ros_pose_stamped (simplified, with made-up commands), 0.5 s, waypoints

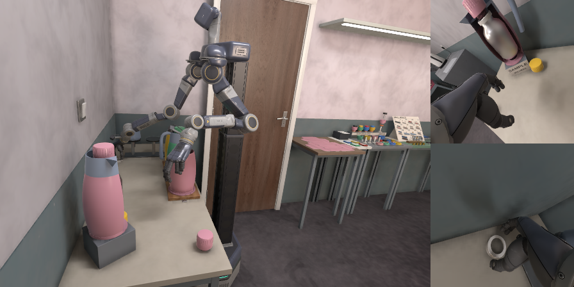R 574 -312 40, 0 0 -100, 64 -77 0, 71, tips 15 4 124, 23 90 126, 7 90 125, -10 40 66, -21 39 60. L 269 417 220, -1 0 -100, -67 -74 1, 67, tips 15 -6 124, 24 -87 125, 7 -87 125, -10 -41 65, -22 -39 59. Base. Camera 375 1302 635, -28 -92 -29, -96 27 8
right_pose: {position: {x: 0.5741, y: -0.3115, z: 0.0402}, orientation: {x: -0.940, y: -0.342, z: 0.002, w: 0.001}}
right_gripper: {position: 0.0706}
right_thumb: {thumb_x: 0.0153, thumb_y: 0.0042, thumb_z: 0.1244}
right_index: {index_x: 0.0235, index_y: 0.0897, index_z: 0.1255}
right_middle: {middle_x: 0.0066, middle_y: 0.0899, middle_z: 0.1254}
right_ring: {ring_x: -0.0099, ring_y: 0.0405, ring_z: 0.0661}
right_little: {little_x: -0.0215, little_y: 0.0387, little_z: 0.0599}
left_pose: {position: {x: 0.2694, y: 0.4174, z: 0.2197}, orientation: {x: 0.933, y: -0.360, z: -0.003, w: 0.002}}
left_gripper: {position: 0.0665}
left_thumb: {thumb_x: 0.0152, thumb_y: -0.0058, thumb_z: 0.1242}
left_index: {index_x: 0.0238, index_y: -0.0874, index_z: 0.1253}
left_middle: {middle_x: 0.0068, middle_y: -0.0872, middle_z: 0.1252}
left_ring: {ring_x: -0.0096, ring_y: -0.0407, ring_z: 0.0655}
left_little: {little_x: -0.0216, little_y: -0.0386, little_z: 0.0593}
base: {forward: 0.0000, left: 0.0000, turn_left: 0.000}

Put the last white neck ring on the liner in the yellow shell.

right_pose: {position: {x: 0.5715, y: -0.3168, z: 0.0257}, orientation: {x: -0.938, y: -0.346, z: 0.003, w: -0.002}}
right_gripper: {position: 0.0713}
right_thumb: {thumb_x: 0.0153, thumb_y: 0.0044, thumb_z: 0.1244}
right_index: {index_x: 0.0234, index_y: 0.0902, index_z: 0.1255}
right_middle: {middle_x: 0.0065, middle_y: 0.0903, middle_z: 0.1254}
right_ring: {ring_x: -0.0100, ring_y: 0.0405, ring_z: 0.0656}
right_little: {little_x: -0.0212, little_y: 0.0386, little_z: 0.0599}
left_pose: {position: {x: 0.2696, y: 0.4172, z: 0.2192}, orientation: {x: 0.932, y: -0.362, z: -0.003, w: 0.004}}
left_thumb: {thumb_x: 0.0144, thumb_y: -0.0062, thumb_z: 0.1242}
left_index: {index_x: 0.0237, index_y: -0.0881, index_z: 0.1252}
left_middle: {middle_x: 0.0067, middle_y: -0.0866, middle_z: 0.1252}
left_ring: {ring_x: -0.0097, ring_y: -0.0408, ring_z: 0.0652}
left_little: {little_x: -0.0214, little_y: -0.0387, little_z: 0.0589}
base: {forward: 0.0005, left: 0.0006, turn_left: 0.000}
